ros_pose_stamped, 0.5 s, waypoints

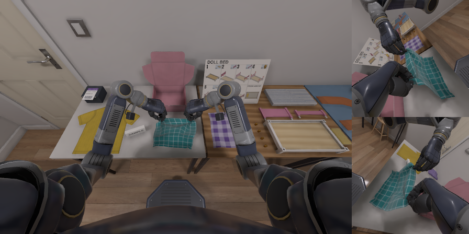R 444 -85 958, 0 0 -100, 15 99 0, 0, tips 12 50 120, 18 56 125, 3 57 125, -13 52 122, -28 53 109. L 445 88 958, 0 0 -100, -13 99 0, 0, tips 15 -50 120, 21 -61 126, 4 -55 124, -12 -52 122, -27 -54 109. Base. Head 0 56. Camera 105 0 1486, 56 0 -83, 0 -100 0
right_pose: {position: {x: 0.4439, y: -0.0854, z: 0.9578}, orientation: {x: 0.076, y: 0.997, z: -0.002, w: 0.001}}
right_gripper: {position: 0.0000}
right_thumb: {thumb_x: 0.0117, thumb_y: 0.0496, thumb_z: 0.1204}
right_index: {index_x: 0.0180, index_y: 0.0555, index_z: 0.1250}
right_middle: {middle_x: 0.0031, middle_y: 0.0574, middle_z: 0.1246}
right_ring: {ring_x: -0.0128, ring_y: 0.0519, ring_z: 0.1216}
right_little: {little_x: -0.0278, little_y: 0.0533, little_z: 0.1093}
left_pose: {position: {x: 0.4448, y: 0.0884, z: 0.9582}, orientation: {x: 0.066, y: -0.998, z: 0.001, w: 0.001}}
left_gripper: {position: 0.0000}
left_thumb: {thumb_x: 0.0149, thumb_y: -0.0500, thumb_z: 0.1195}
left_index: {index_x: 0.0207, index_y: -0.0606, index_z: 0.1256}
left_middle: {middle_x: 0.0036, middle_y: -0.0548, middle_z: 0.1237}
left_ring: {ring_x: -0.0123, ring_y: -0.0524, ring_z: 0.1218}
left_little: {little_x: -0.0274, little_y: -0.0545, little_z: 0.1094}
base: {forward: 0.0000, left: 0.0000, turn_left: 0.000}
head: {pan: 0.000, tilt: 0.978}

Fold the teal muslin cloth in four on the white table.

right_pose: {position: {x: 0.4829, y: -0.0870, z: 0.9252}, orientation: {x: 0.070, y: 0.998, z: -0.002, w: 0.002}}
right_thumb: {thumb_x: 0.0195, thumb_y: 0.0741, thumb_z: 0.1061}
right_index: {index_x: 0.0199, index_y: 0.0362, index_z: 0.1164}
right_middle: {middle_x: 0.0049, middle_y: 0.0491, middle_z: 0.1204}
right_ring: {ring_x: -0.0128, ring_y: 0.0524, ring_z: 0.1216}
left_pose: {position: {x: 0.4836, y: 0.0888, z: 0.9255}, orientation: {x: 0.063, y: -0.998, z: -0.004, w: 0.002}}
left_thumb: {thumb_x: 0.0197, thumb_y: -0.0710, thumb_z: 0.1067}
left_index: {index_x: 0.0197, index_y: -0.0386, index_z: 0.1164}
left_middle: {middle_x: 0.0050, middle_y: -0.0477, middle_z: 0.1205}
left_ring: {ring_x: -0.0123, ring_y: -0.0523, ring_z: 0.1218}
left_little: {little_x: -0.0273, little_y: -0.0544, little_z: 0.1094}
base: {forward: -0.0001, left: 0.0001, turn_left: 0.000}
head: {pan: -0.003, tilt: 0.979}
